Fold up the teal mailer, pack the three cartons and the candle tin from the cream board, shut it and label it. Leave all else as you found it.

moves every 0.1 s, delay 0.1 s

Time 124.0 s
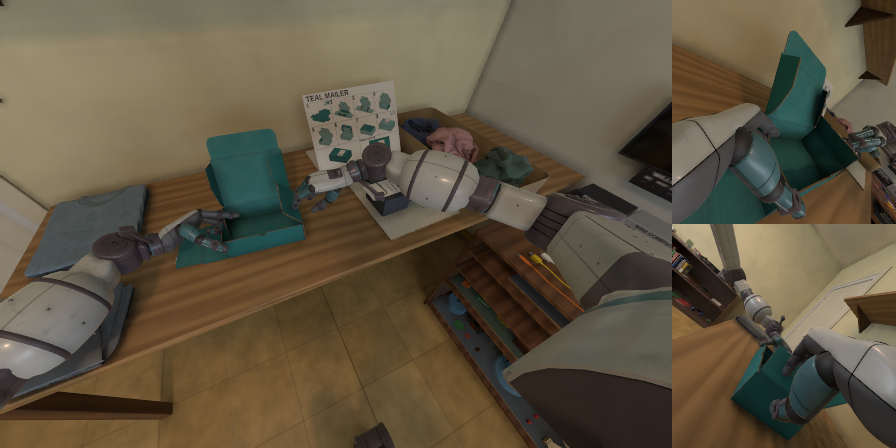C549 R476624371442582499423445468030t522523653i522591654m508555592e619590323 L418633356594534503504497400079t521507653i521370653m509446593e361603216

R483511497i499507500 Li488502497
R473517495499500499500t500503500i500501500 Li488502497
R476516496500501496500t500504500i500497500 Li488502497
R487512499502502492500t501513498i502485498m500500498 Li488502497
R496508501503502490500t501522495i503476495m500500496 Li488502497m500499500
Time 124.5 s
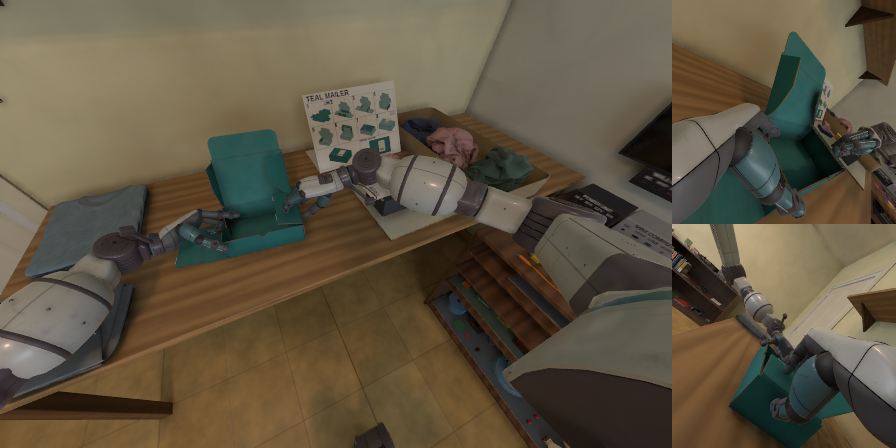C549 R469628369443582499422446468029t522525653i522594654m508555592e614593325 L418633356594534503504497400078t521507653i521370653m508446592e361603216

R497508501503502490500t502521495i504476495e498482511 Lt500486502i488502497
R496507501502501490500t502516497i502487498m500500496 Li488502497
R495508501502501491500t501509499i500496500m500500496 Li488502497
R495510501502501491500t501504500i500501501 Li489502497
R495512501502502490500t500501500i499502501 Li489502497
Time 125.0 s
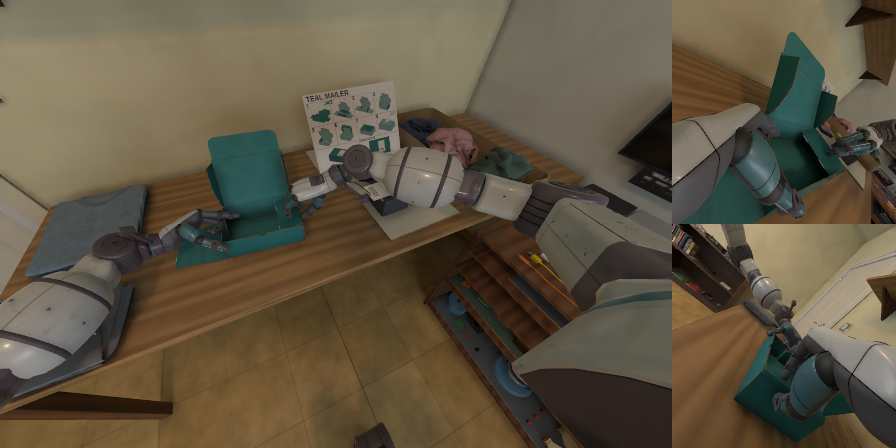C549 R468630370458591505413461469012t521534652i524579653m508555586e613585331 L418633357594534503504497400078t520506653i521370652m508445593e361603216

R494517501503502488500t501500500i500501500m500500501 Li489502497
R494521501503502486500i501497499m500500502 Li489502497m500501500
R495521502503502486500t501501500 Li489502497
R496519502503502486500t500502500i499502501m500500507 Li489502497
R498516502503502486500t500506500i499500501m500500504e486490512 Li489502497
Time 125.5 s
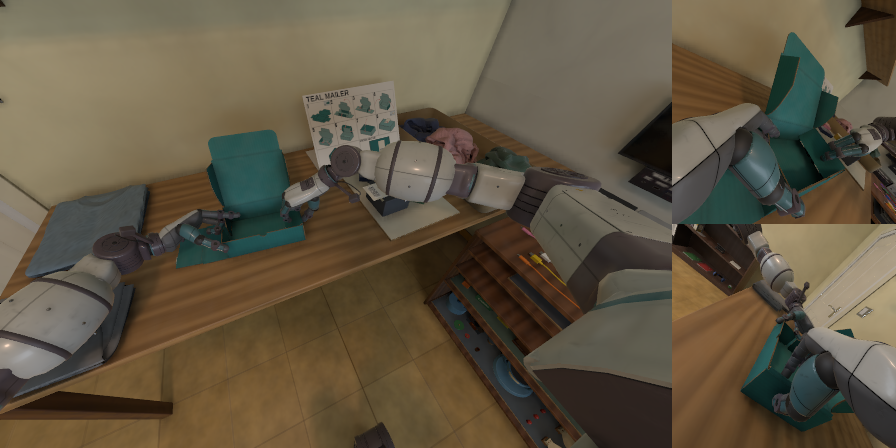C549 R468636370477597511406481471016t522532653i524581653m508554587e607580336 L418633356594534503505497400078t520507653i521370653m508446593e361603216

R498513502503502488500m500500501e487489511 Li489502497
R501511503i501495499e494495505 Li489502497
R503509503500500498500t501506499i501493499m500500499 Li489502497
R506507504499500501500t501507499i501492499 Li489502497
R507506504498500502500t501508498m500499499 Lt501486502i489502497
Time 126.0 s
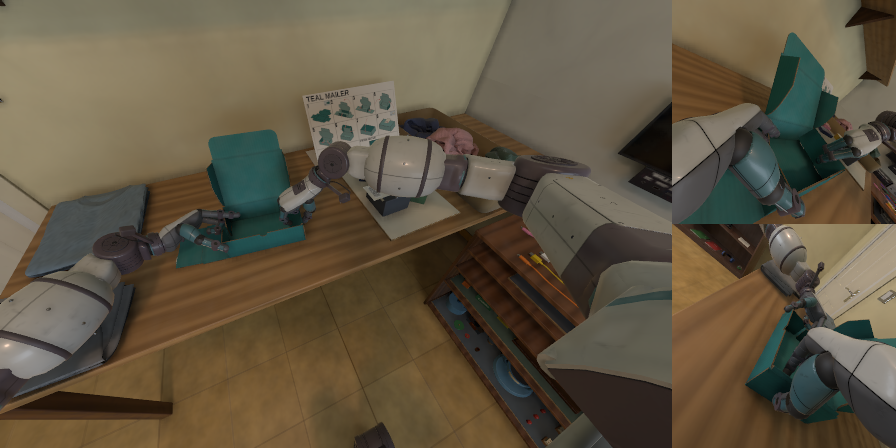C549 R468637370489598516404494472015t521534653i523583654m508555588e604577339 L419633357594534503505497400078t521506653i521370653m508446593e361603216

R509506505498500503500t500509498i501491498 Li489502497
R510505505t501510498i502489498 Li489502497
R509505505499500502500t501510498i502488497m500498498 Li489502497
R506505504t501512497m500498498 Li488500496
Rt501512497i501487497 Li488500496
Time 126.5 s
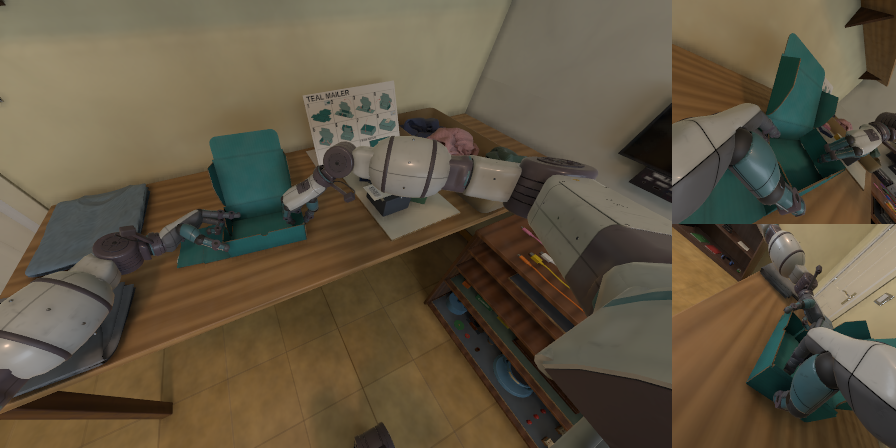C549 R470637370486598515405491471011t521538653i523581654m508557588e607577337 L419633356594534503505497400076t521505653i521372653m508446593e361603216

R505505504t502513497i502487497m500498498 Li488499496
Rt501514496i502486496 Li488499496
R505504504t501515496i502485496m500498498 Li488499496
Rt501515495i502484495 Lt500488502i488499496
R503504503t502515496i503482495m500498498 Li488498495
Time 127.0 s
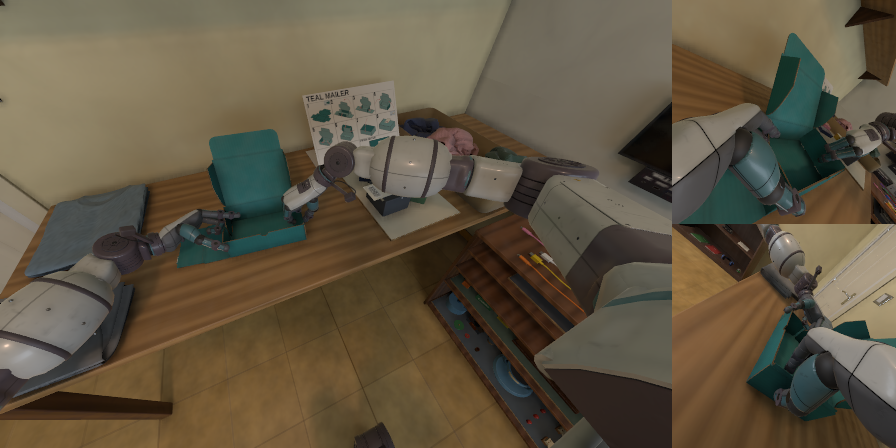C549 R470637371486598515405491471006t522541652i523579654m508557585e607577337 L419633356594534503504497400076t521505653i521372653m508446593e361603216

Ri503480494 Li488498495
Rt502515495m500499498 Li488498495
Rt502516495i504478493 Li488498495
Ri504477492 Li488498495
Rt502517494m500500499 Li488498495
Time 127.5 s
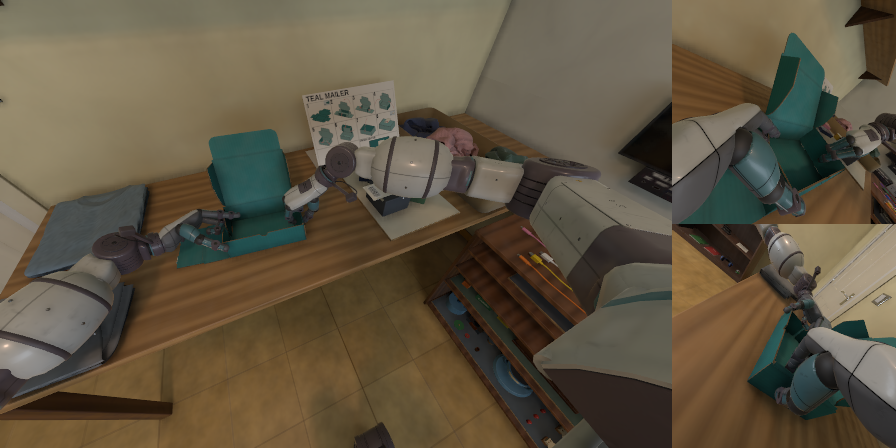C549 R471637371485598514405490472003t521544652i524579655m508556583e608577337 L419633356594534503504497400076t521505653i521371653m508446593e361603216

R500504502t501509497i502487496 Li488498495
R498504502t500501500i500499500m500500501 Li488497495m500499500
R497505501499500499500t500499500i500501500m500500501 Li488497495
R495506501500500498500 Li488497495
R495509501 Li488498495
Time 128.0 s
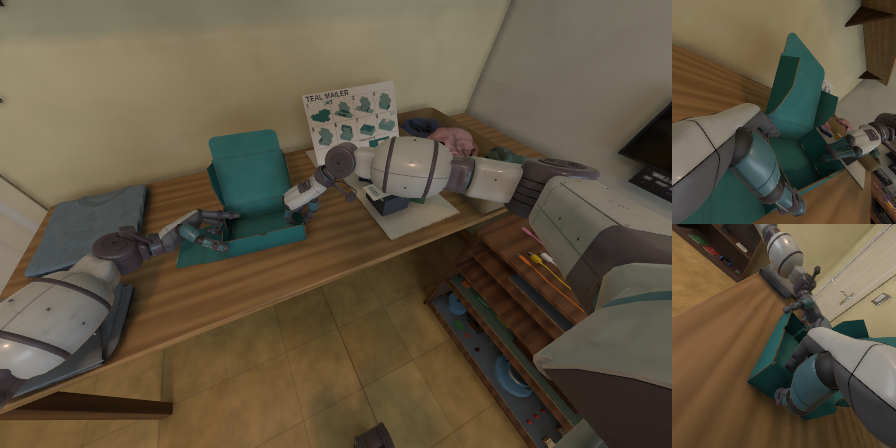C549 R470637371486598514405490472006t521541652i523581655m508555583e607577337 L418633356594534503504497400077t521505653i521370652m509445593e361603216

R496513501499499500500 Lt500489502
R498515501t501508498i501492498m500499510
R498514501499500501500t503519494i503481494m500499508 Li488498496m500501500
Rt504530489i505471489m500499504 Li489498496
Ri504475490m500501500 Li489499496
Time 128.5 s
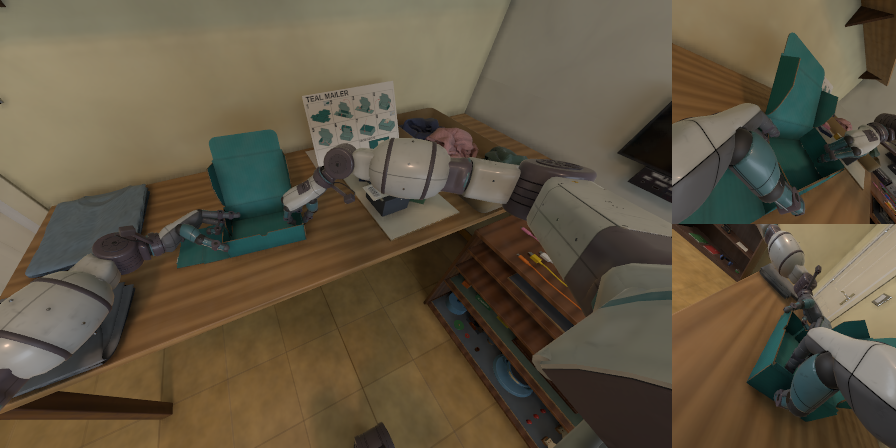C549 R469638371485598516405490472005t521540652i525575653m509555582e606578337 L418633356594534503504496400076t521504654i521370652m509445594e361603217

R499514501498499500500m500501499 Li489499496
Ri503478491m500500499 Li489499496
Rm500499499 Li489498495
Rt504528490 Li489498495
R498513501498499502500 Li489498495
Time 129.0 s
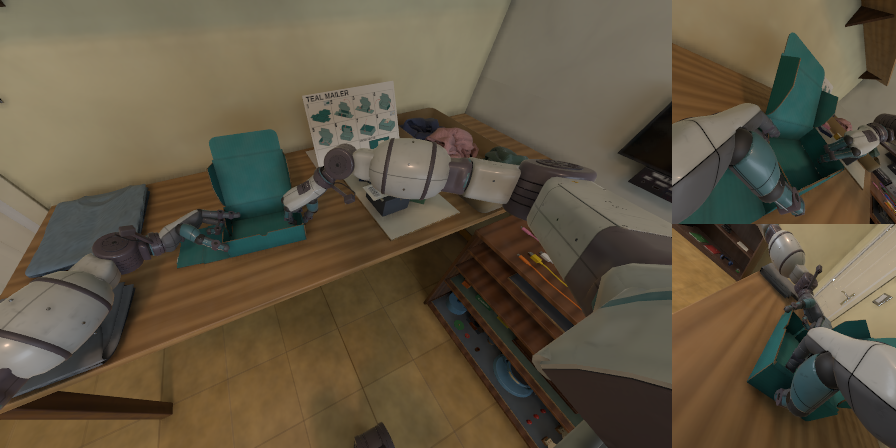C549 R469638371485598515405490472004t521541652i525574653m508557579e606578337 L418633356594534503504496400076t521505654i521370653m509446594e361603217

Li489498495m500500499
Lt501489501i489498495
Li489498495
Li489498496
Li489498496
Li489499496
Rt503523492i503482493m500499500 Li489499496
R498511501498500500500t501509498i501493498m500499500 Lt501490502i489499496
R498509501498500499500t500499500i500501500m500500501 Li489499496
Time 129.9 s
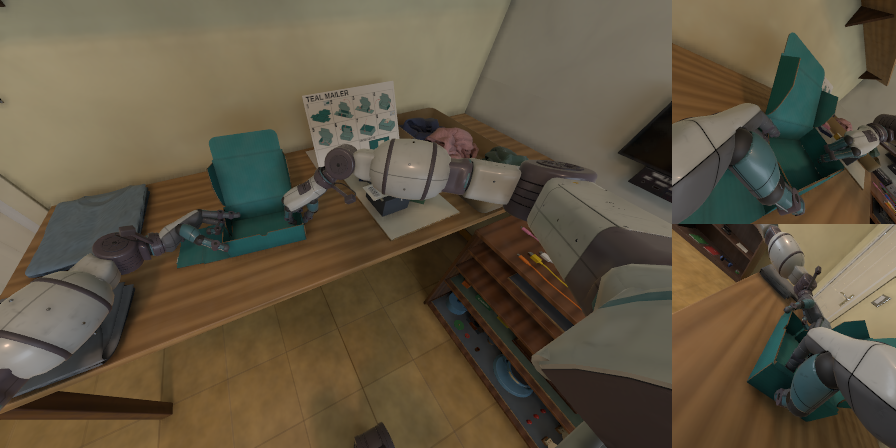C549 R469638371484598515405489471005t521541652i525574653m508557579e607578337 L418633356594534503504496400076t521504653i521370652m509445593e361603217

R497506501499500498500i500499500 Li489499496m499501499
R497505501t500501500i500499500m500500501 Li489498496
R498510501 Li489498495
R499516501499500501500t501503500i499501501m500497513 Li488498495m500500499
R499517501t502514496i501490497m500497511 Li488498495
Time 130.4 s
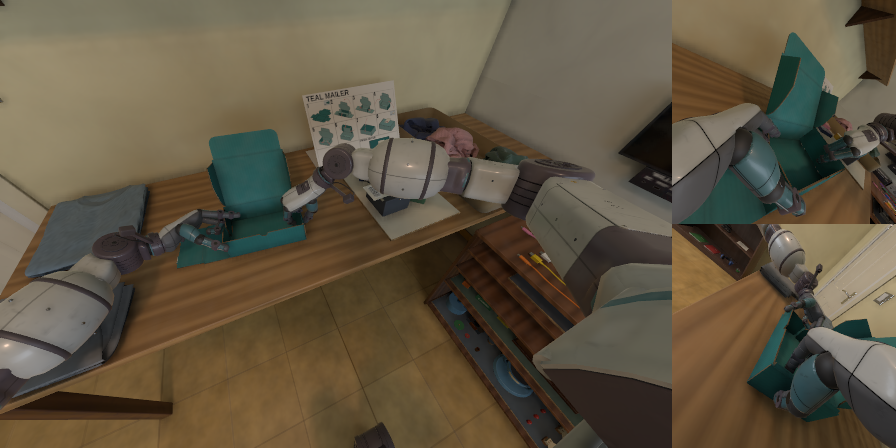C549 R469638371486598515405490472009t520537653i524577654m509556578e606578337 L418633356594534503504496400076t522505654i522371653m508446593e361603217

R500517501t503526492i503479493m500498508 Li487498495
R500518501498499500500t504530489i505475490m500501503 Li488498495
Ri504478491m500501501 Li488498495
Rt504531489i504478491m500500501 Li488498495
Rm500499501 Li488498495
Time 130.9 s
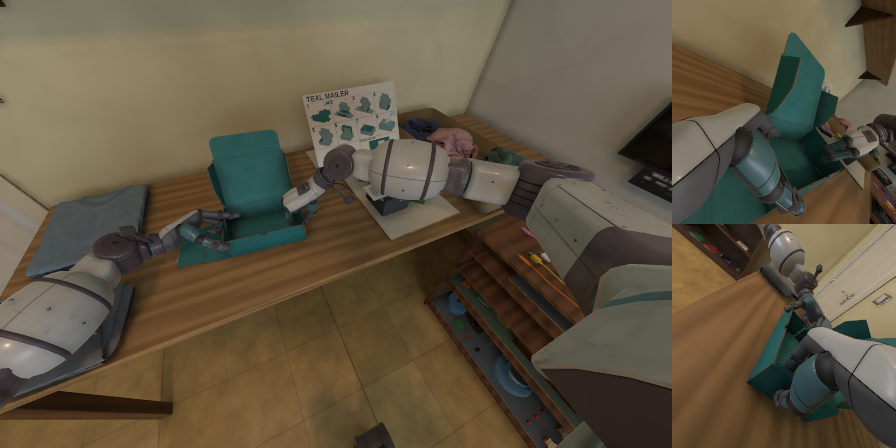C549 R469638371485598516405490472005t521539653i525572653m509557579e606579337 L418633357594534503504496400076t521504654i521370653m508446593e361603217

R500516501497499501500m500498500 Li488499495
R500516500497499502500 Li488499495
Li487499495
Li487499495
Li487499495
Li487499495
Li487499495m500500501
Li487499495
Li488499495
R499515500t501517495i500488495m500499501 Li488499495
R499512500498499500500t500502500i500499500m500500501 Li488499495
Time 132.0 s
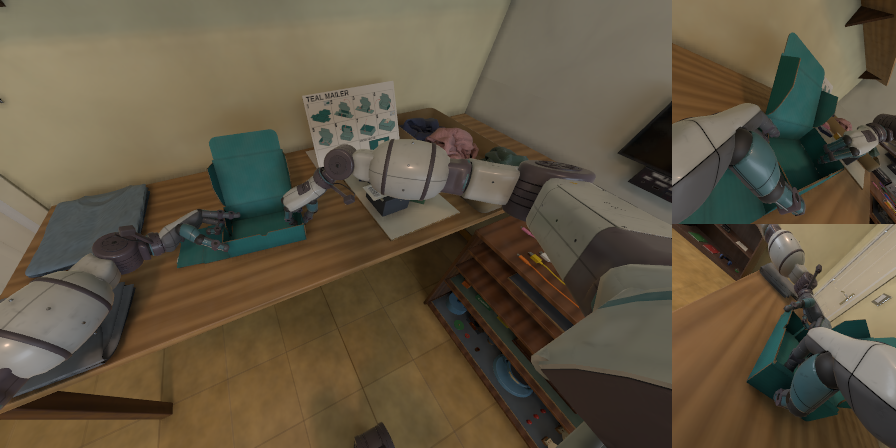C549 R469638371485598515405490472005t521540653i527572653m508558578e606579337 L418633356594534503504496400076t521504654i521370652m509446593e361603217

R498508500498500499500t500499500i500501500e499499501 Li488499495
R498504500499500499500i501500500 Li488499495m500499500
R498506500 Li488499495
R499512501499499501500 Li488498495
R499516501t502510498i498496499m500497513 Li488498495
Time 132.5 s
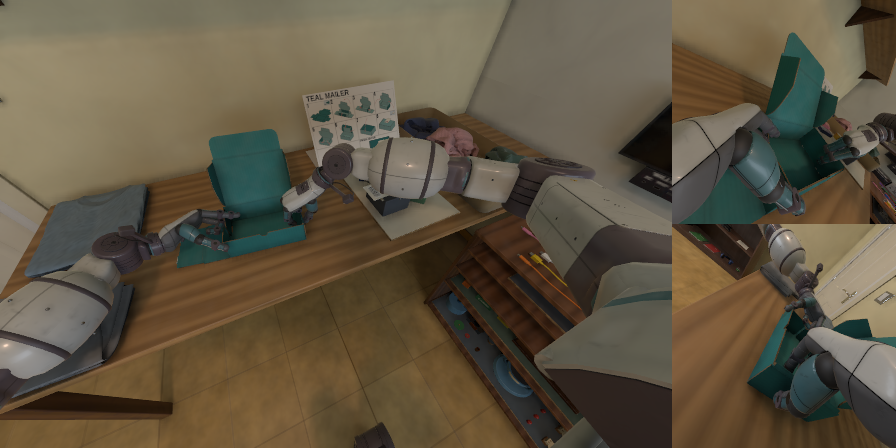C549 R469638370487598515404491472009t521536653i527575654m508558578e606577337 L418632356594534503504496400076t521504654i521370653m509446592e361603216

Rt503522494i500485495m500496511 Li488498495
R500515501498500500500t504532489i502476490m500497508 Li488499495
Rm500500503 Lt501491502i488499496
R499517501498500501500t504531489m500500502 Li488499496
Rm500499501 Li488499496
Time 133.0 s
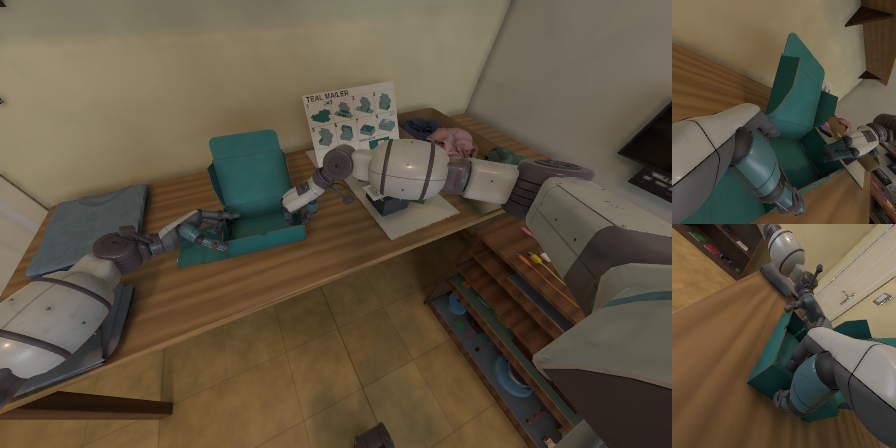C549 R469638371486598515405491472005t521538653i525570653m508556578e606578338 L418633356594534503504496400076t521504654i521370652m509446593e361603217

R500516501 Li488499495
R500516501497499501500 Lt501491501
R500516501497499502500 Lt501492501i488499496
Li488499496
Li488499496m500499501
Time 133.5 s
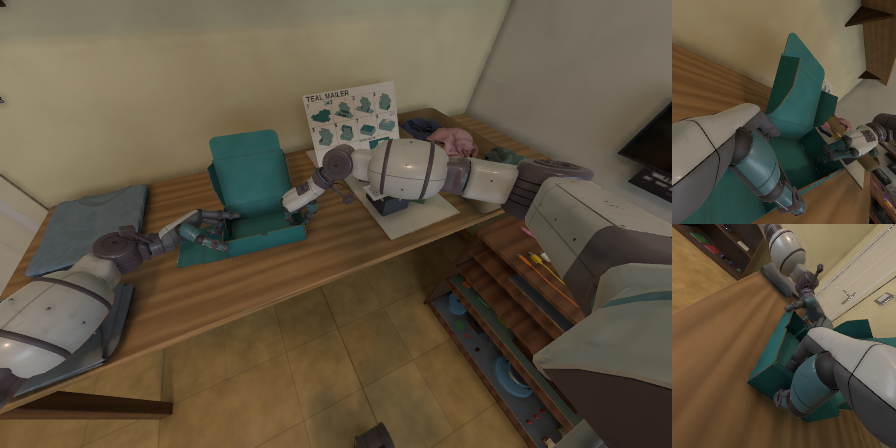C549 R469639371486598515405491471005t521538653i525570652m508558578e606578338 L418633356594534502504496400076t521504654i521370652m509446593e361603217

Li488499496
Li488499496
Li489499496
Li489499496
R500515501 Li489499496
R500512501 Li489500496
R500509501m501498501 Lt502493501i489500496
R499505501 Li489499496m499500501
R499502501 Li489499496
R499502501 Lt501492502i488499496
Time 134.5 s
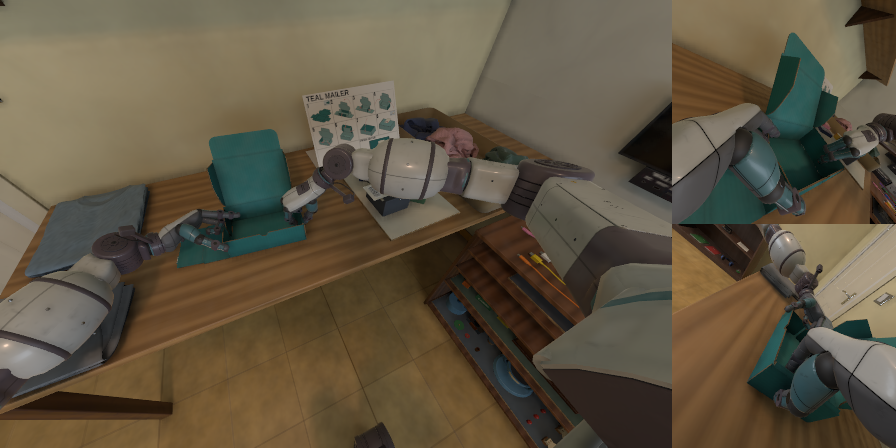C549 R469638370486598514405490471005t521538653i525570653m509558578e606578337 L418633356594534503504496400076t522505654i521371653m508446593e361603216

R499502501 Li488499496
Lt501491502i488498496m500499502
Li488498495
Li488498495m500498502
Li488498495
Li488498495
Li487498495
Lt500492501i487498495
R499502501500500500500t502518495i502488496m500499500 Li487498495
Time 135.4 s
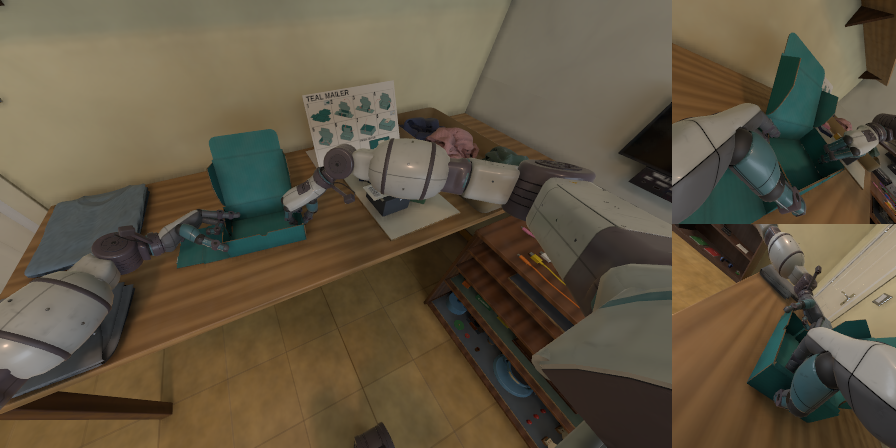C549 R469638370485598514405489471005t521538653i525570653m509557578e606578337 L418633356594534503504496400076t522505654i521371653m508446593e361603216

R500502501500500498500t500502500i500499500m500500501 Li487498495m500498502
R500502501501501495500t500499500i500501500 Li487498495
R500502502501501493500 Li487498495
R500502502502502491500t500501500i500497499 Li488498495
R498503502503502488500t500501500e485489511 Li488498495
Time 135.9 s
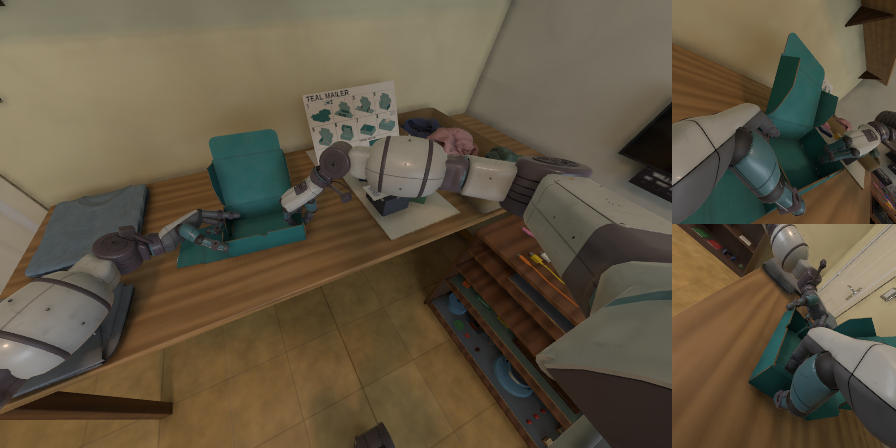C549 R470638370494598516404499473008t520537653i524575654m509557579e604576339 L419633356594534503504496400076t521504654i521370652m509446593e361603216

R497505502504503485500t500497500i500499499 Li488498495
R496506502504503483500 Li488498495
R497507502503503485500 Li488498495
R498507503502501490500i501497499 Li488498495
R500508503i501497499 Li488499495
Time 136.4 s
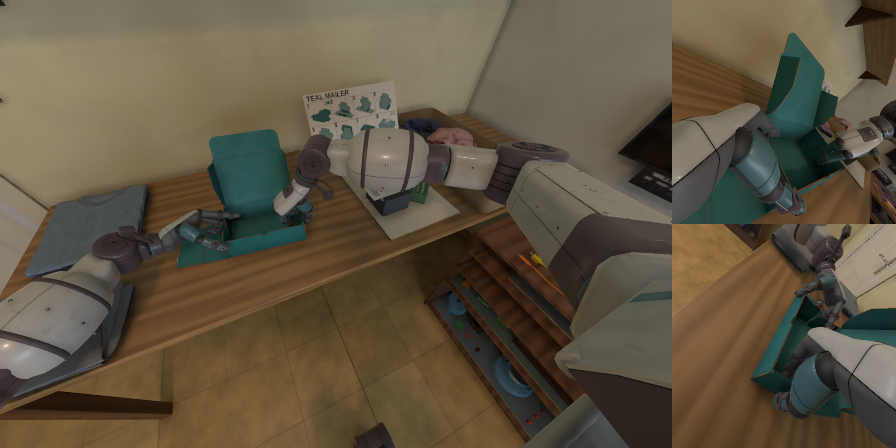C549 R470639370517596522405522478012t520535653i524576653m509557579e594572345 L419633356594534503504496400076t521504654i521370652m509446593e361603216

R501508503500500498500 Li488499495
R501508503 Li488499495
Ri500496499 Lt501492501i488499495
R501506503500500499500t501504500i499507502m499497514 Li488499495
Rt501506500 Li488499495
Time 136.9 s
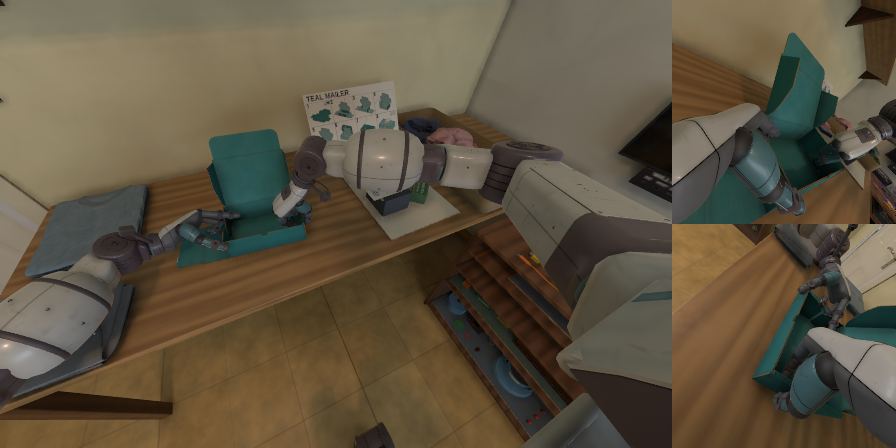C549 R470640370518596523405523478011t520535653i524576653m509557579e593573345 L419633356594534503504496400076t521504654i521370652m509446593e361603216

Ri499506502 Lt501492502i488499496
Rt500505500 Li488499496
Rt500504500 Li488499496
Rt501500500i500498500 Li488499495
Rt501509497i501488497m500500499 Li488499495
Rt502520493i503477493m500500496 Lt501492501i488499495
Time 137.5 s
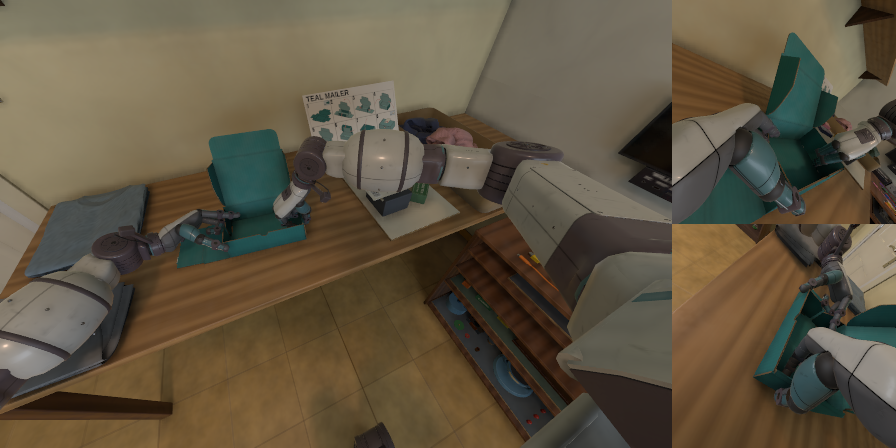C549 R470640370519595523405524478008t521541653i523584655m508554592e593573345 L418633356594534503504496400076t521504654i521370652m509446593e361603216

Rt503529489i505470489 Li488499495
Rm500500496 Lt501493501i488499495
Rt503528489i504476491m500500496 Li488499495
Li488499495
Rm500500496 Li488499495
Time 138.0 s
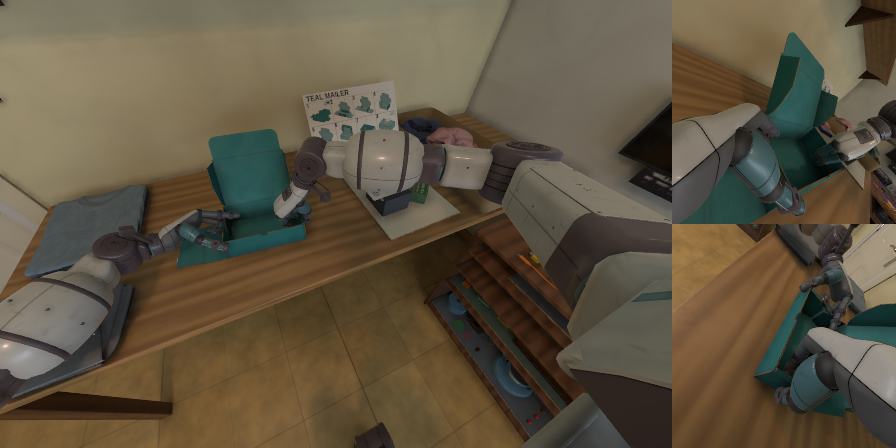C549 R470640370519595523406524478002t521544652i524577654m508556588e593573345 L418633356594534503504496400076t522504654i521370652m509446593e361603216

Rm500500496 Li488499495
Li488499495m499498502
Rm500500496 Lt500493501i488499495
Li488499495
Li487499495
Rm500500497 Li487499495
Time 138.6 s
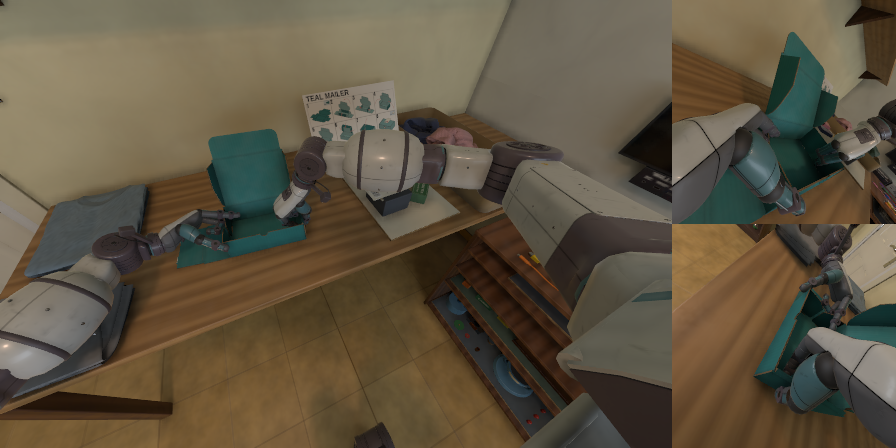C549 R470640370519595523406524478003t521544652i524577654m508558584e593573345 L418633356594534503504496400076t522504654i521370653m508446593e361603216

Li487499495
Li487499495
Lt500492502i487499496
R499503502 Li487499496
Rt503522492i503481494m500499499 Li487499496
R498503502t501509497i501493498 Li487499495
R497503502t500499500i500501500m500500501 Lt500492501i487499495
R496503501m500500501 Lt500493501i487499496
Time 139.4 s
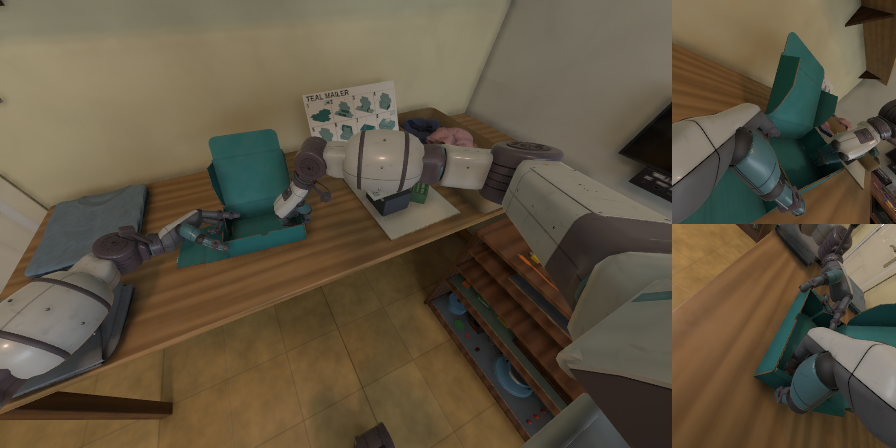C549 R470640370519595523405524478005t521543652i524578654m508558582e593573345 L418633356594534503504496400076t521505654i521370653m508445593e361603216

Rm500501500 Li487500496m500499502
R497504502t500501500i500501500 Lt500494501i487500496
R496504502t501500499i500502500 Li487500496
Rt501494499i499507500m500498503 Lt500494501i487499496
R496504502t500492499i498509500m500499503 Li487499496m500498501
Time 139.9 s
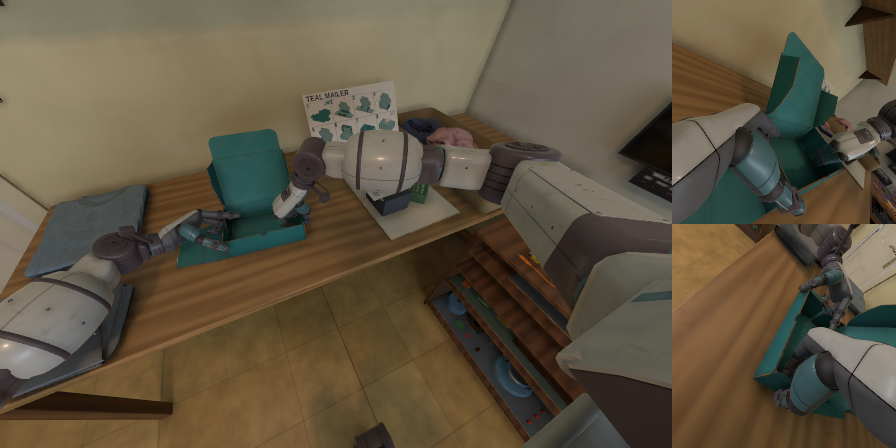C549 R469641370519596523405524478012t521538653i524581654m508559582e592573345 L418633356594534503504496400076t521505654i521370653m508446593e361603216

R497503502t500492500i498510501m500496506 Lt500495501i487499496
Rt500495501i499507501m500499504 Li487499496
Rt500499501 Li487499495
Rm500499505 Li487499495
Li487499495m500499502
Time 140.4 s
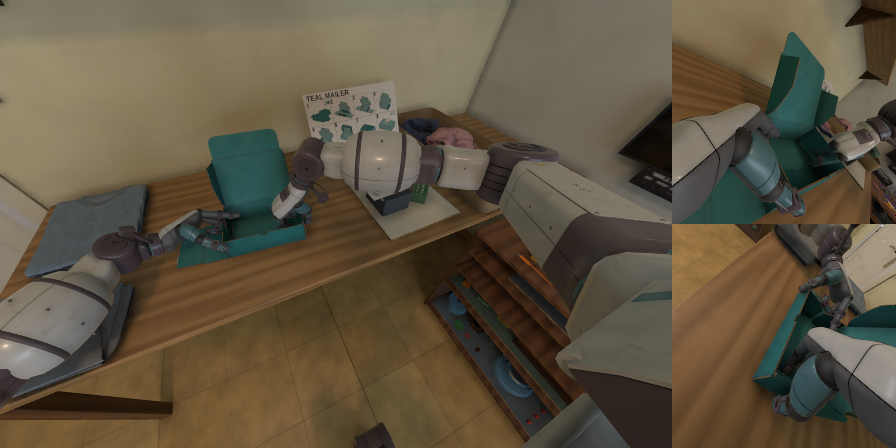C549 R469641370519596523405524478024t521529653i522592655m508556588e592573345 L418633356594534503504496400077t521505654i521371653m509445592e361603216

Ri500499500 Li487499495
Ri500498500 Li487499495
Ri500497500m500500501 Li488499495
Lt501495500i488499495
Ri500496500 Li488498495m499499502
